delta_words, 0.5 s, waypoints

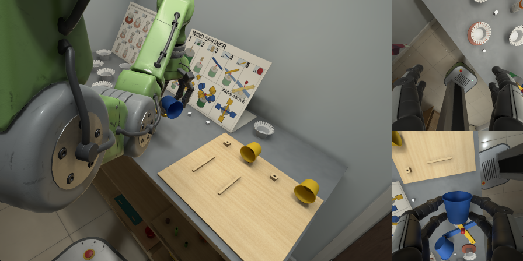R -31 371 562, 1 100 0, -81 1 -59, 50, tips 19 -33 146, 18 33 147, -18 28 146, -18 -28 146. L -427 334 771, 0 100 0, 100 0 8, 126, tips 18 74 147, 18 -74 147, -18 -74 147, -18 74 147. Base. Camera 568, 8 63 77, 99 -12 0

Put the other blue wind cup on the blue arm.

R left 118 down 1 away 30 ccw 24 close 2t500500500i500499500m500499500r500502500 L right 0 B500500500
